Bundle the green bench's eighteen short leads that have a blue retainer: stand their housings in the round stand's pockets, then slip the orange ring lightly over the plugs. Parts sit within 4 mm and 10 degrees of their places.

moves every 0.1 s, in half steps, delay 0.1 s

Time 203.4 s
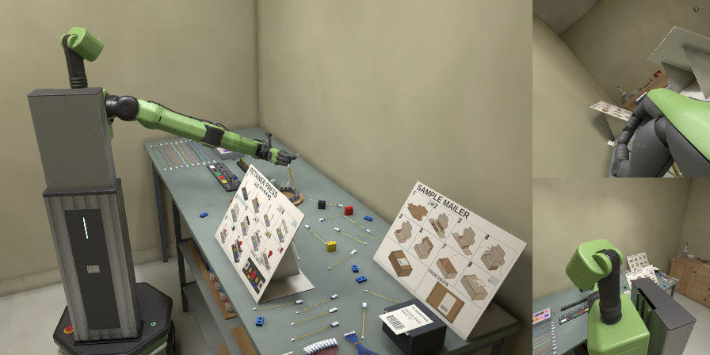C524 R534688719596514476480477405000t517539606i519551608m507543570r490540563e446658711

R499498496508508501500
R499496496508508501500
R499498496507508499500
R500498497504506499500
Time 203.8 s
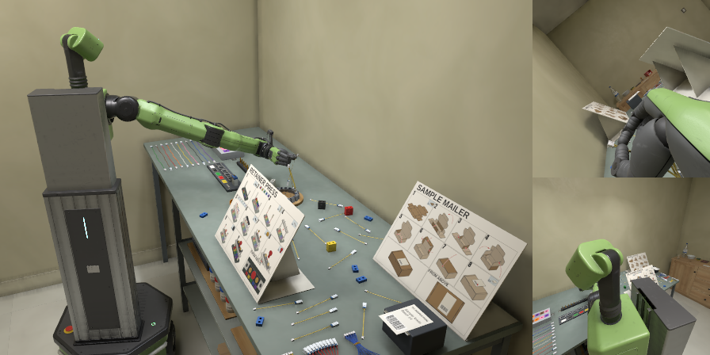C524 R534688718595515472475482405000t517539606i519551608m507543570r490540563e445659713

hold
hold
hold
R493496498511506491500
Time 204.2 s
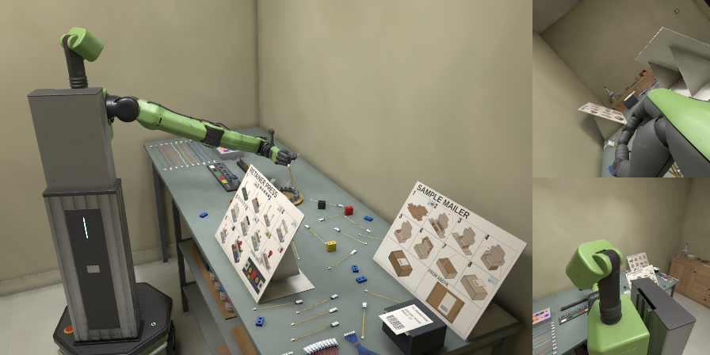C524 R534687718594515470472484405000t517539606i519551608m507543570r490540563e445659714

R489494496520510480500
R483492493528514471500
R481492493531518465500
R476492494531518462500
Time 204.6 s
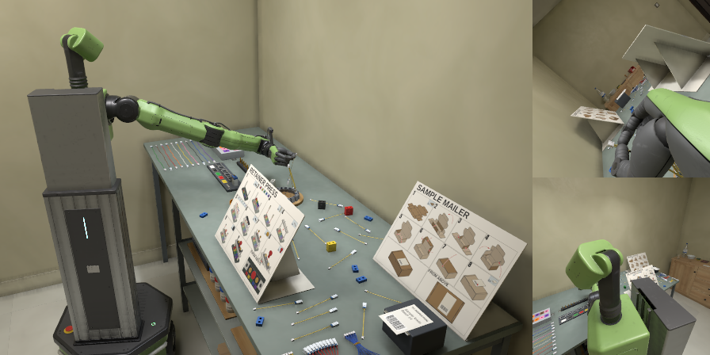C524 R532686717593507465465500406000t517539606i519551608m507543570r490540563e445659716

R475494493529518464500
R478496496525518468500
R482498497519514476500
R490498498509508486500
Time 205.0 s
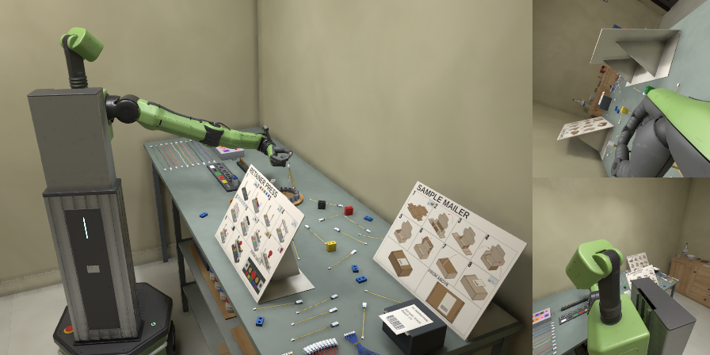C524 R527684715588492453457530415000t517539606i519551608m507543570r490540563e444660719

R496498498
hold
R500500500500500500500
hold
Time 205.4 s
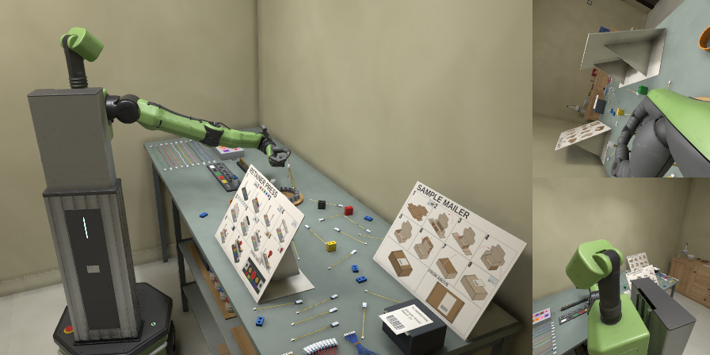C524 R526684715586489449456536418000t517539606i519551608m507543570r490540563e444660720

R503500500498498504500
R504500499495496507500
R507500499491494511500
R510500502486490517500
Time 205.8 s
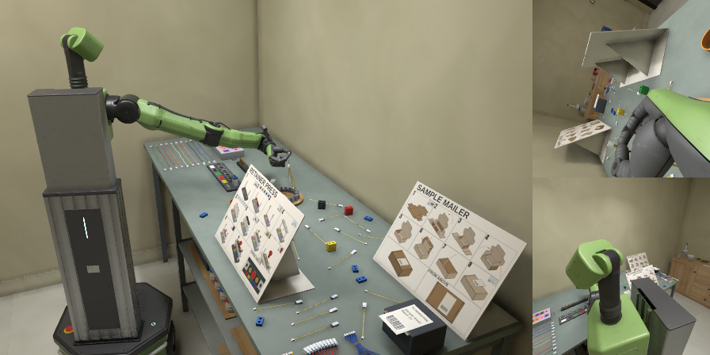C524 R527684715586490451456534417000t517539606i519551608m507543570r490540563e444660720

R513502502481488521500
R514504501480486526500
R517504501477486528500
R515506503474486528500
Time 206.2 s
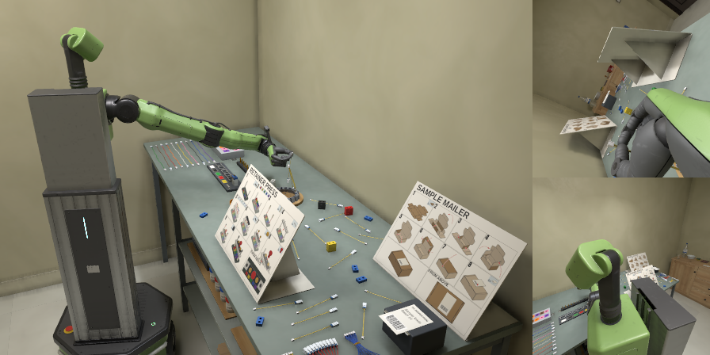C524 R530685715591498459460516410000t517539606i519551608m507543570r490540563e445660718

R515508502473486526500
R513506502476488524500
R510502502480492520500
R506502500486494515500
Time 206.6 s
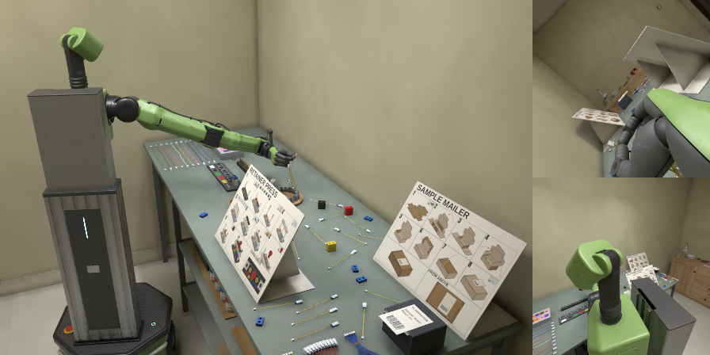C524 R533687716594509467468492406000t517539606i519551608m507543570r490540563e445659714

R504502502492496509500
R503502500495498504500
hold
hold
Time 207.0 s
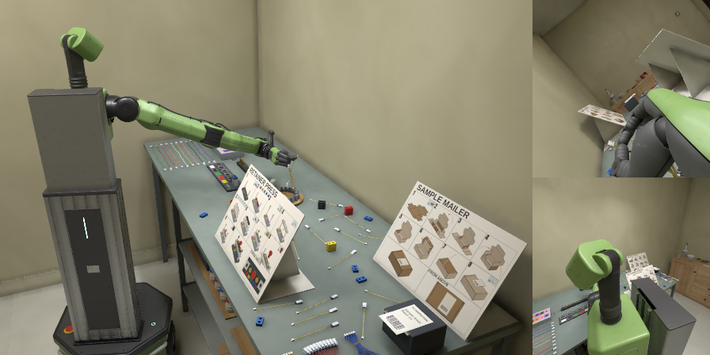C524 R534688716594514469472482406000t517539606i519551608m507543570r490540563e445659714

R498498501500500500500
hold
R498500501502500499500
R496498498509504492500
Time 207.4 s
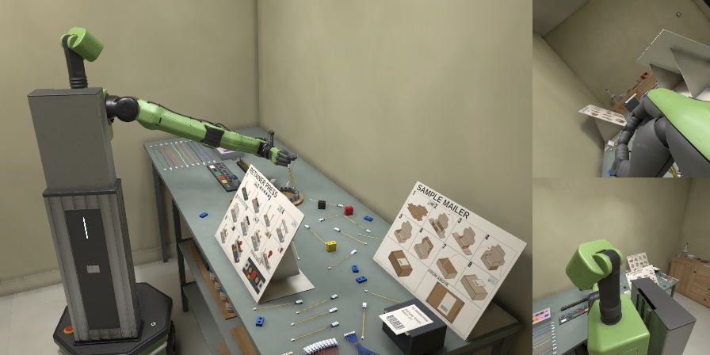C524 R534688716594514469472482406000t517539606i519551608m507543570r490540563e445659713

R490494498518508481500
R485492497528514471500
R480492496534516465500
R478492496534518463500
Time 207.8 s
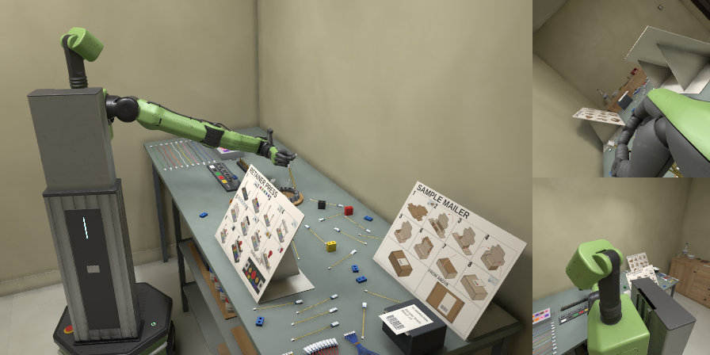C524 R533687716594509467467493406000t517539606i519551608m507543570r490540563e445660715

R476492497534520463500
R477494498528518468500
R482496500520514474500
R489498499511508485500
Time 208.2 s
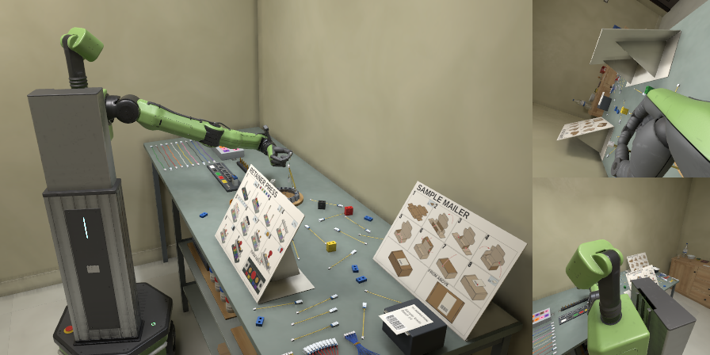C524 R527684715588492453457529415000t517539606i519551608m507543570r490540563e444660719

hold
hold
hold
hold
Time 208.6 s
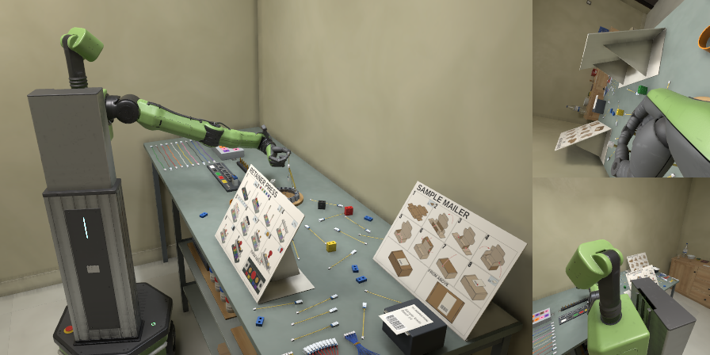C524 R526684715585489449456536418000t517539606i519551608m507543570r490540563e444660720

hold
R502498499
hold
hold
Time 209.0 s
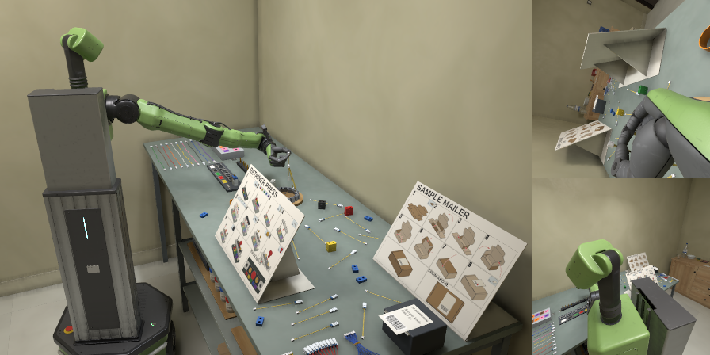C524 R526684715585489449456536418000t517539606i519551608m507543570r490540563e444660720

hold
R501500502500498503500
R504500502495496507500
R507500499489494512500
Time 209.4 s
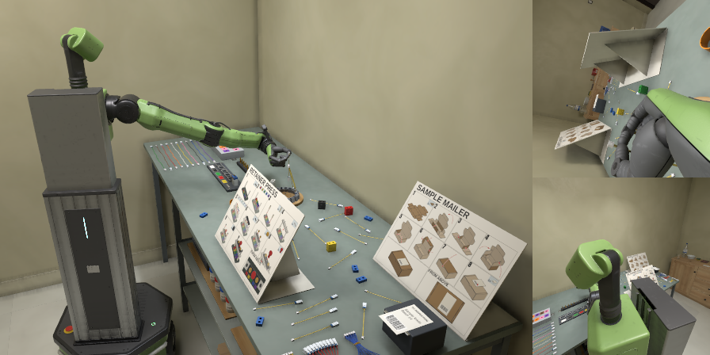C524 R527684715586490450456535417000t517539606i519551608m507543570r490540563e444660720

R510502499486490517500
R514502501483488523500
R515504503480488526500
R516504500477486528500
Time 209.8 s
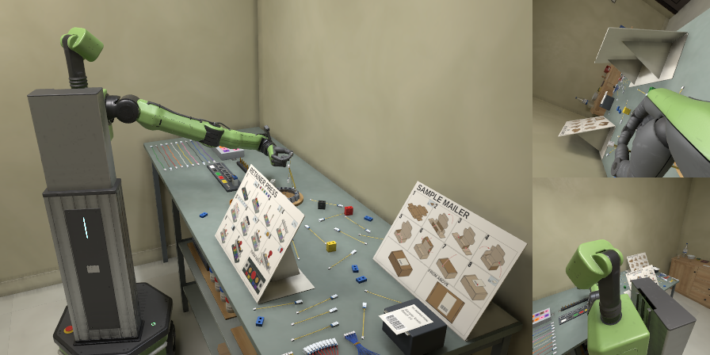C524 R529685715590497457458519411000t517539606i519551608m507543570r490540563e445660718

R516506500474486528500
R514506501475486527500
R511506501478488524500
R508504501483492520500
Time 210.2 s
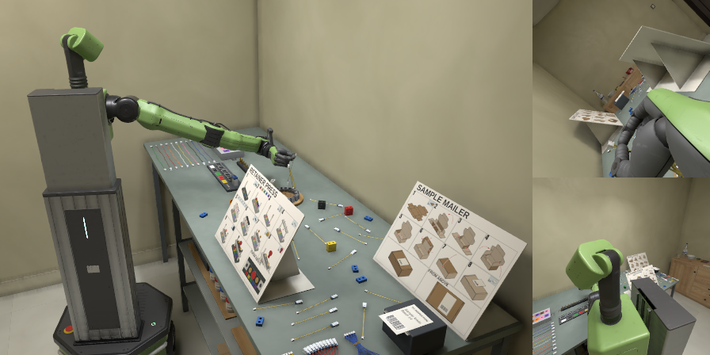C524 R533687716593509466466495406000t517539606i519551608m507543570r490540563e445660716

R507504502486494515500
R504502502491496511500
R501500502494498505500
R500500500
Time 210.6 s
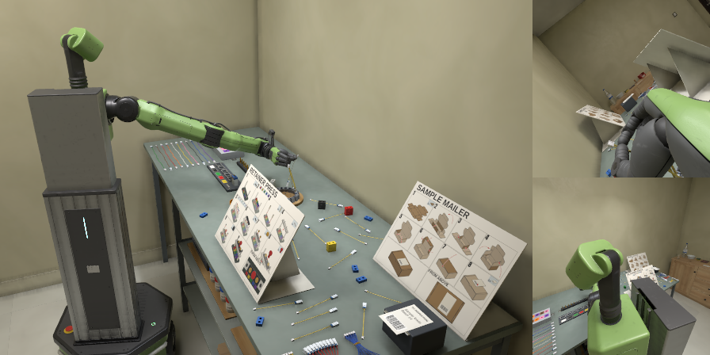C524 R534688716594515468471484406000t517539606i519551608m507543570r490540563e445659714

hold
hold
hold
R497498497506502495500
R495500494509504489500
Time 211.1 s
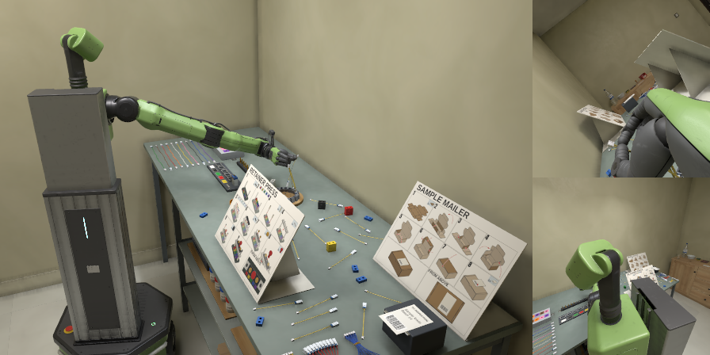C524 R534688716594515468471483406000t517539606i519551608m507543570r490540563e445659714

R494500490517508483500
R491502487523512478500
R486502483528516471500
R483504483528516468500
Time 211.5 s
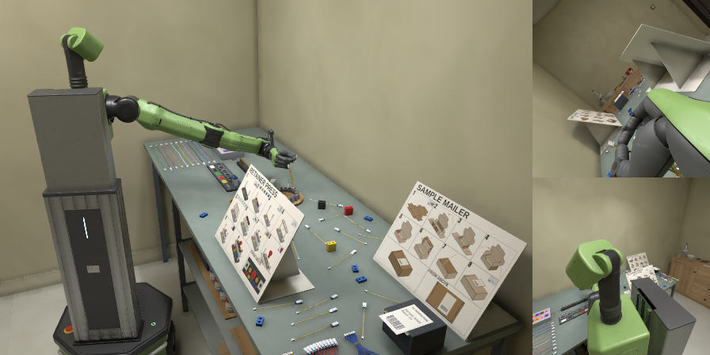C524 R533688713593506463463501407000t517539606i519551608m507543570r490540563e445660715

R481506482528518468500
R480508483528518468500
R480508486523516469500
R482508489519514473500
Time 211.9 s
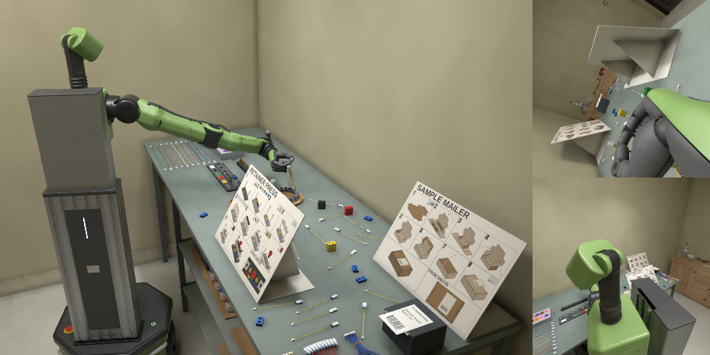C524 R528689709587493451455529416000t517539606i519551608m507543570r490540563e444662719

R488506492514510483500
R492504497508506491500
R496506498505502496500
R499508498504500499500
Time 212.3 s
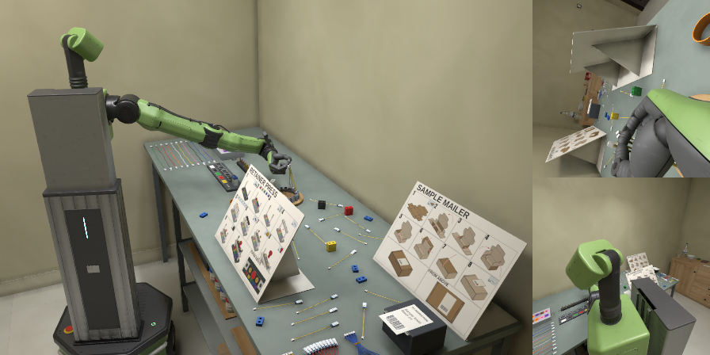C524 R526690708582487445454541422000t517539606i519551608m507543570r490540563e443662721

R500508500
R500508500503498500500
R497510497
R493510495500500500500
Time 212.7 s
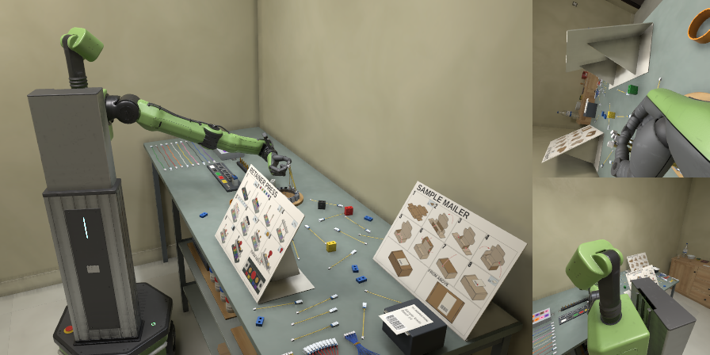C524 R526692707583488445454543422000t517539606i519551608m507543570r490540563e443663721

R493510495
R496512498
R498508504
R497504508500500503500
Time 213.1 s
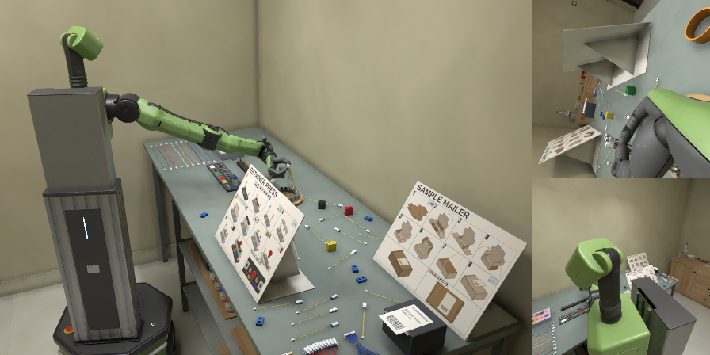C524 R525694707583488445454543422000t517539606i519551608m507543570r490540563e442664721

R497500508495498510500
R497496503489496518500
R497498500484496522500
R499498498486496520500
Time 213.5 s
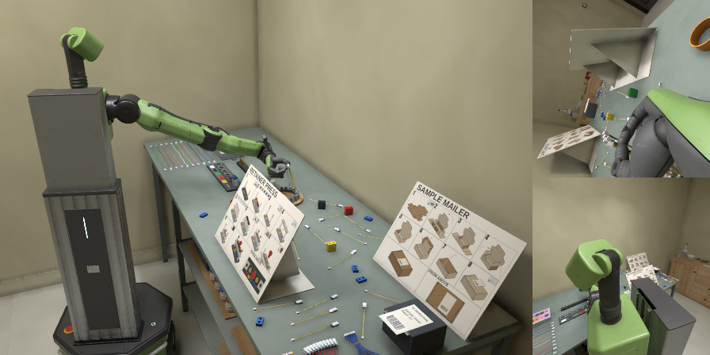C524 R525694708584493447452534419000t517539606i519551608m507543570r490540563e442664721

R499502498491498514500
R500500500
hold
hold
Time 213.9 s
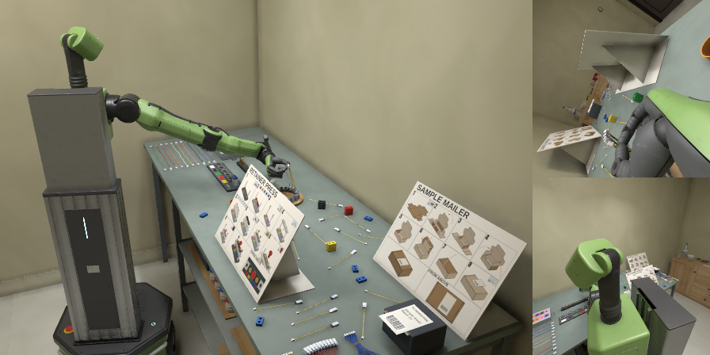C524 R525695708586497448451526417000t517539606i519551608m507543570r490540563e442664719

hold
Rt500499500i500499500
Rt500498500i500502500
Rt500497500i500503500
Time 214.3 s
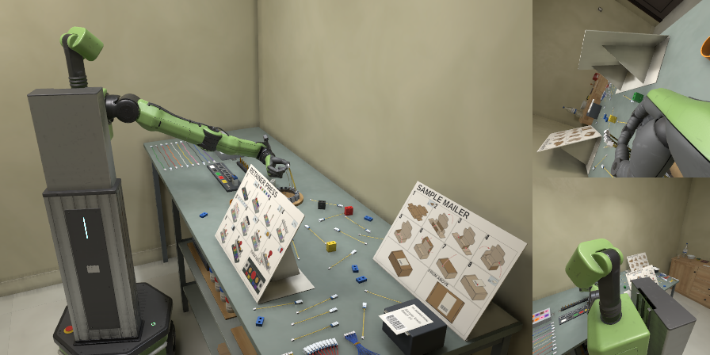C524 R525695708586497448451526417000t517538606i519551608m507543570r490540563e442664719

Rt500496500i499506500
Rt500490501i498513500m500500502r500500502
Rt500493501
Rr500500503
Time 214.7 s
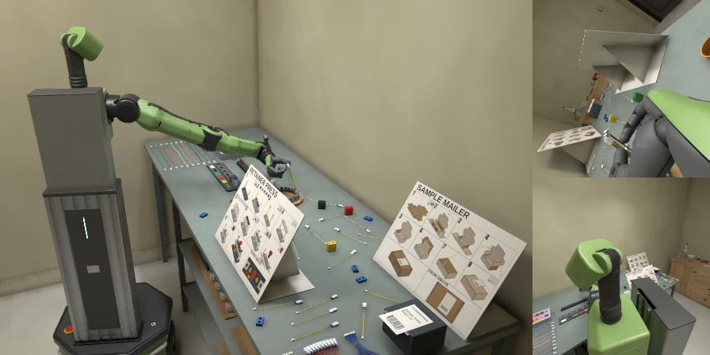C524 R525695708586497448451526417002t517534606i518557608m507543570r490540563e442664719

Rt500499500m499500502
Rt500500499m499500502
hold
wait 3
R493500504500502500500
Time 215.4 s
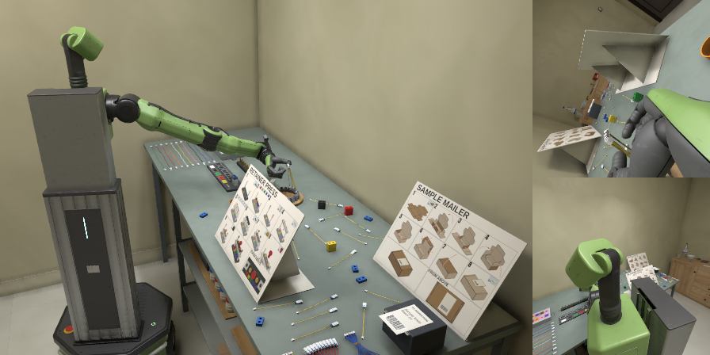C524 R525695708586497448451526417010t517529606i517566608m506543574r490540566e442664719

R482500510500506500500
R475500517500508500500
R472498519500510500500
R470496518505512496500
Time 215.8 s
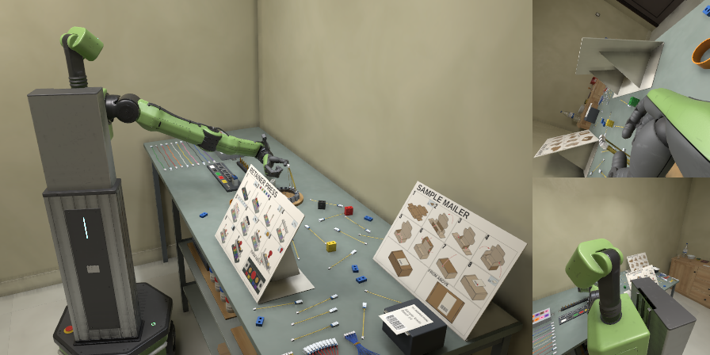C524 R521695710583497445447526419010t517529606i517566608m506543574r490540566e442665720

R469494519512518492500
R472488519522526489500
R476484515534532487500
R481476514538536488500
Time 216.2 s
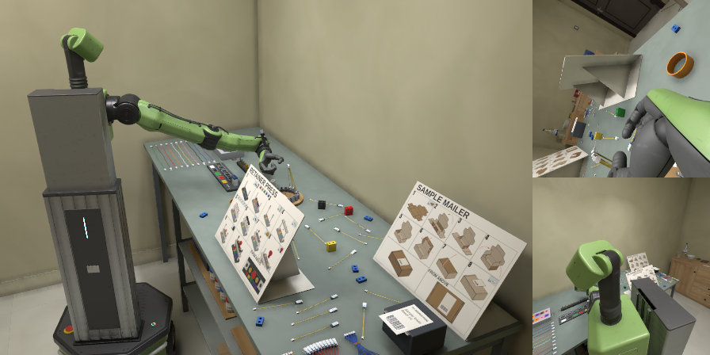C524 R514693714574500432438538432010t517529606i517566608m506543574r490540566e441665725

R485470513540538491500
R488470510537534494500
R491470505530526498500
R493478504520516499500
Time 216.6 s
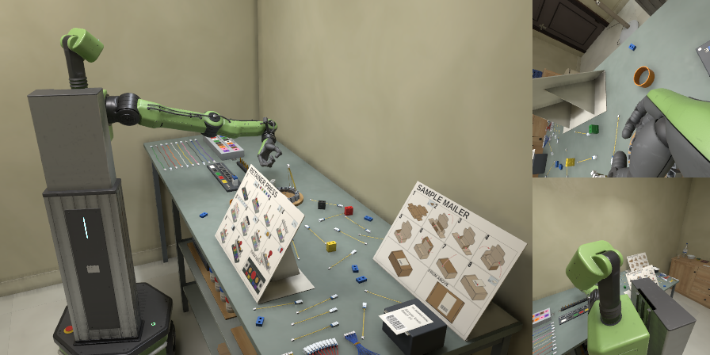C524 R511688716554517418427557463010t517529606i517566608m506543574r490540566e442654735

R496490501510508499500
hold
hold
hold
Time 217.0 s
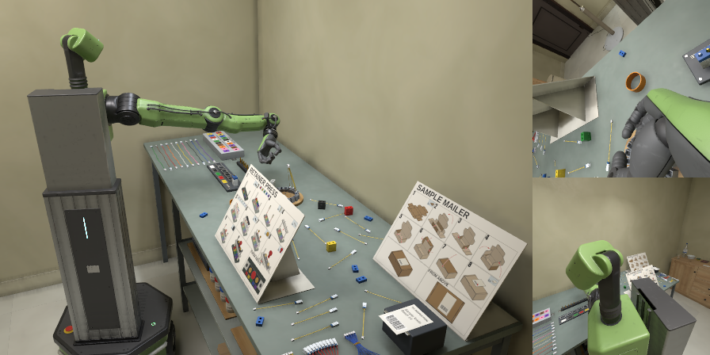C524 R510686716550522416425560471010t517529606i517566608m506543574r490540566e443649737

Rt501497505i499504506m500500505r500500501
Rt501486514i498516515m499504521r500498513
Rt502472518i500529517m498525543r499510539
Rt499468513i502533510m498549545r497547554
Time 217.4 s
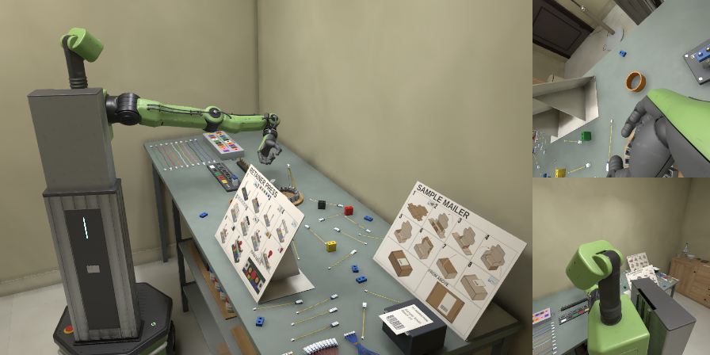C524 R510686716550522416425560471023t518522616i516576619m505543587r490538573e443649737

Rt499473504i504520502m499558530r498565542
Rt497485499i504511499r499550519
Rt497492498m500521500r500529500
Rt498496499m500507499r500511498
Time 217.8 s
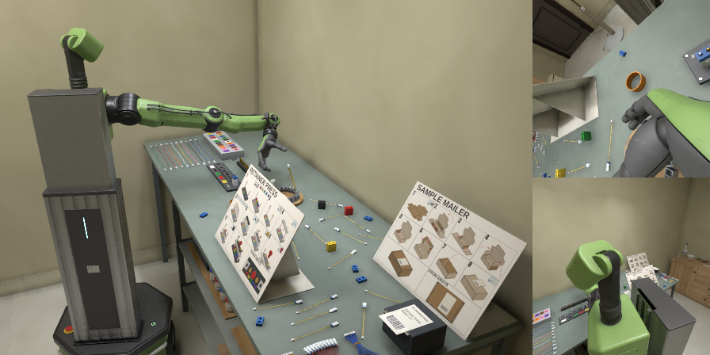C524 R510686716550522416425560471094t517492624i519603625m504599626r488596624e443649737

R498500501500500497500t499506501i501495501m500497500r500501498
R502502511506502489500t500516501i500484501m500488500r500490499
R503506524513506478500i500485501m500487500r500489500
R504512539519510467500t500511500i500488500m500488500r500488500
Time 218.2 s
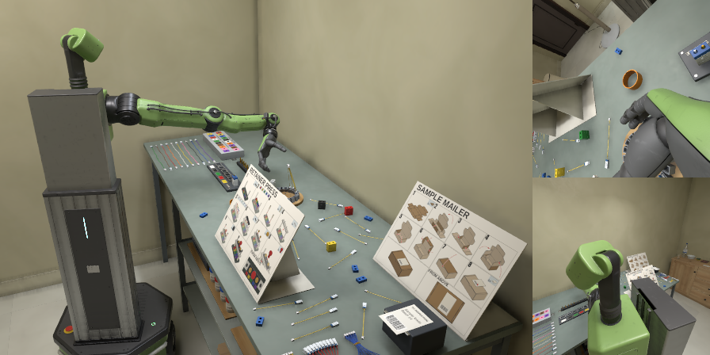C524 R510687718550522416428564474082t515499625i521594626m504598625r488598621e443649737

R505514551524514461500t500501500i501500500m500499500
R503514561528516459500t500503500i500498500m500497500r500493500
R500512567531520460500t500503500i500497500m500495500
R498508571533524461500t500505500i500498500m500498500
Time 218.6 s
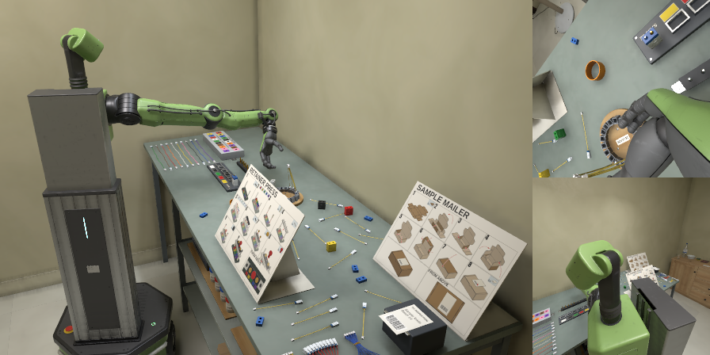C524 R511690729547524415447585495070t515505625i521589626m504591625r488588622e442647740

R495504576535526464500
R490500583536528469500t500501500i500499500m500499500
R485496590536530471500t500501500i500498500
R479488598537532473500t499500500i500501500m500499500
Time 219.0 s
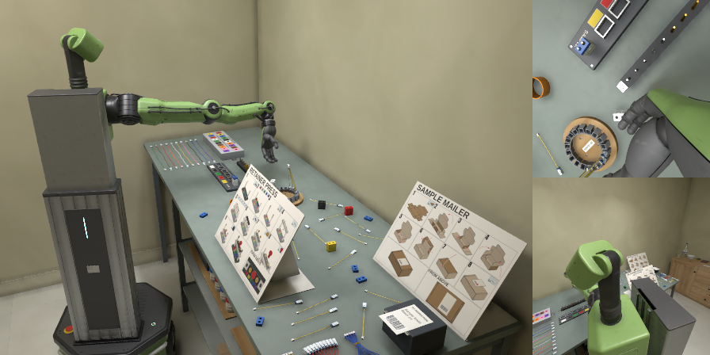C524 R509691746537535414473593526064t515509625i521587626m504588625r488587622e441643746

R474482605537532476500t500503500i500499500
R468474610537534478500t500499500m500498500
R461468613535534480500t500499500
R458466616534534478500
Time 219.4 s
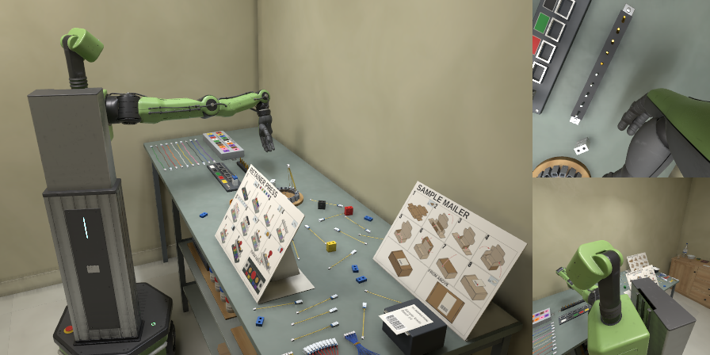C524 R502687769524553419499584554062t515510625i521586626m504587625r488587622e438639752

R457468615532534475500
R461476611532534472500
R461486605532534470500
R465496597533532471500
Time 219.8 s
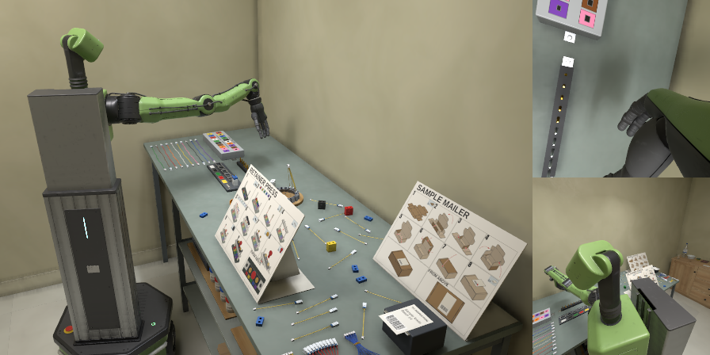C524 R494682791517566427525569568062t515508625i521585626m504586625r488587622e432640759

R468504589535530473500
R474506573531526478500
R478508557525518483500
R486506533515510490500
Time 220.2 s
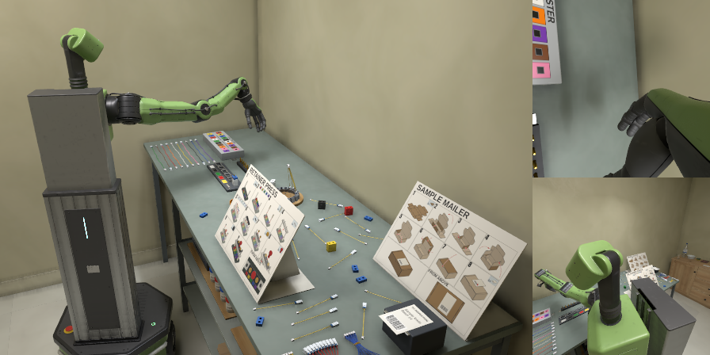C524 R486683812516580442554542573062t515508625i521585626m504586625r488587622e427647763

hold
hold
hold
hold
R500498500
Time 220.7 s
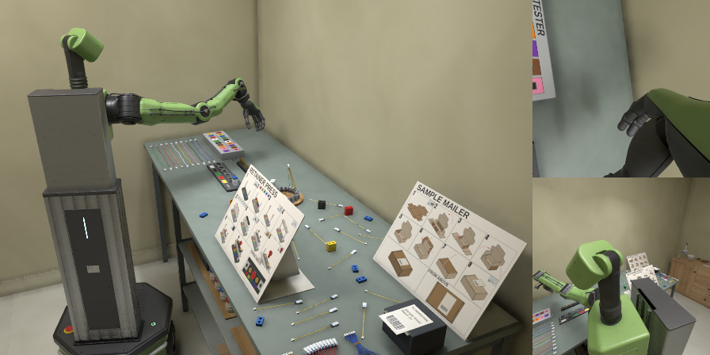C524 R485684815517582446557537574062t515508625i521585626m504586625r488587622e426650763

R500492500e500488500
R500480500e500476500
R500466500e500464500
R500454500e500456500
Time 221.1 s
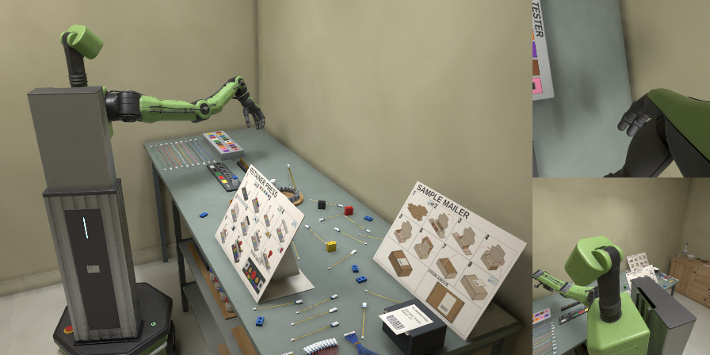C524 R485682815517582445557537574062t515508625i521585626m504586625r488587622e426647763

R500444500e501450502
R500444500e501450502
R498448501e500452500
R498452501e500454500
